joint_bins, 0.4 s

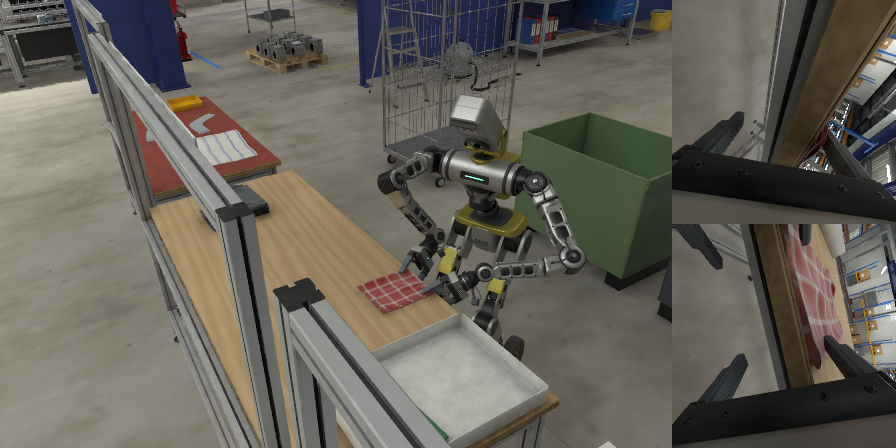R joints 97 2 -147 118 -162 88 71, 447 -75 766, 89 -1 -45, 44 -19 88, 106. L joints 41 44 -70 105 -152 24 -50, 502 56 765, 62 -63 -46, 45 -19 87, 106. Torso joints 318. Base. Camera 1816 788 1977, -64 -57 -51, -63 77 -6

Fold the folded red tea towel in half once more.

126 126 129 130 129 133 129 242 119 130 137 133 130 131 121 243 128 128 128 128
